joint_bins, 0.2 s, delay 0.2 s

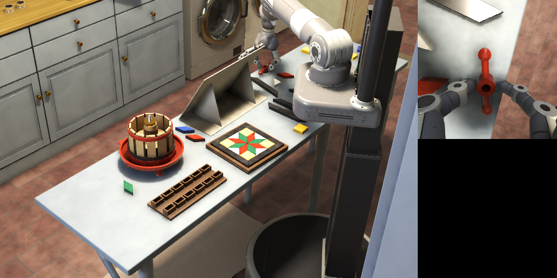R joints 55 82 -33 51 24 65 -79, 322 -675 811, 2 -1 -100, 90 -43 2, 38, tips 0 -31 176, 30 124 157, 0 30 178, -30 122 159. Torso joints 875. Base. Camera 155 1807 2147, 14 -80 -58, -98 -18 1

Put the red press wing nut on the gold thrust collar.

128 129 128 127 128 128 128 40 128 128 128 128 128 128 128 125 128 128 128 128 128 128 128 128
